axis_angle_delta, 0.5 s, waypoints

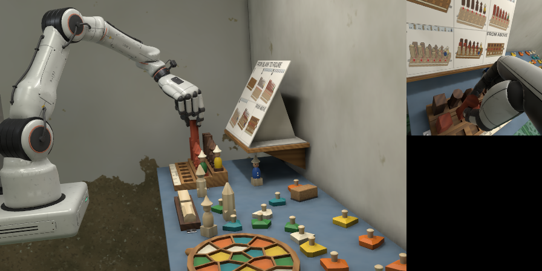R 560 426 192, 15 14 -98, 69 -72 0, 13, tips 21 42 177, 22 89 178, 10 64 89, -15 61 79, -31 59 73. Base. Camera 399 -1310 433, 11 98 -17, 99 -12 -8

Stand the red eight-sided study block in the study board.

position: -0.1 0.1 -5.1; rotation: 0.83 0.21 -0.51 0.7; gripper: 0.0; thumb: 0.1 1.7 -0.5; index: 0.2 -1.7 -0.5; middle: 0.0 0.0 0.0; ring: 0.0 0.0 0.0; little: 0.1 0.0 0.1
base: 0.0 0.0 0.0
